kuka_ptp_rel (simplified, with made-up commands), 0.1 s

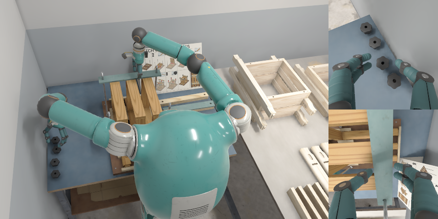R joints 104 13 -62 50 87 -99 58, 520 78 333, 0 4 -100, 100 1 0, 47, tips 0 -33 145, 12 32 147, -12 32 147. L joints 81 72 -115 73 101 -78 -107, 341 554 84, -48 29 -83, 51 86 0, 53, tips 0 36 145, 12 -35 146, -12 -34 147. Torso joints 485. Base. Camera -584 284 1360, 62 -21 -76, -25 -97 7

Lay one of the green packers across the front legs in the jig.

R: PTP_REL {A1 0.47, A2 1.32, A3 0.63, A4 1.47, A5 0.22, A6 -0.92, A7 -2.03}
R: GRIP(53.4)
R: SET_thumb({thumb_x 0.0, thumb_y 1.0, thumb_z 0.0})
L: PTP_REL {A1 0.03, A2 -0.04, A3 0.00, A4 0.00, A5 0.00, A6 -0.05, A7 0.05}
L: GRIP(53.6)
